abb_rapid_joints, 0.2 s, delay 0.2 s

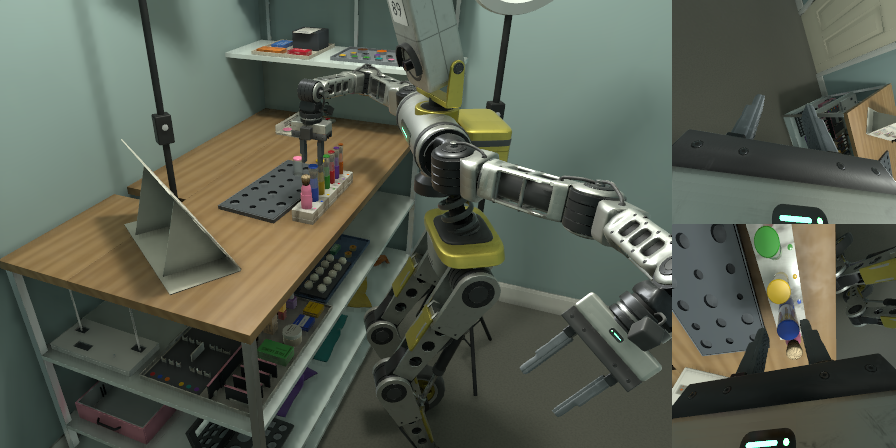R joints 83 75 -77 129 -87 96 -10, 332 -287 972, 0 0 -100, -89 45 0, 41. L joints 84 129 -74 50 130 -88 -37, 63 757 1089, 71 4 -70, 45 -80 41, 50. Torso joints 402. Base. Camera 360 1239 1606, -6 -87 -49, -100 7 0
T_ROB_R: MoveAbsJ [83.2,75.0,-76.8,128.5,-87.3,96.3,-9.8], vmax, fine, tool0;
T_ROB_R: g_MoveTo 41.4;
T_ROB_L: MoveAbsJ [83.5,128.8,-73.6,49.5,129.5,-87.8,-37.1], vmax, fine, tool0;
T_ROB_L: g_MoveTo 50.3;
Set_torso [401.8];
Set_base [0.0,0.0,0.0];

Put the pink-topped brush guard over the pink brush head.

T_ROB_R: MoveAbsJ [81.8,83.4,-75.2,120.0,-87.6,96.3,-26.6], vmax, fine, tool0;
T_ROB_R: g_MoveTo 48.4;
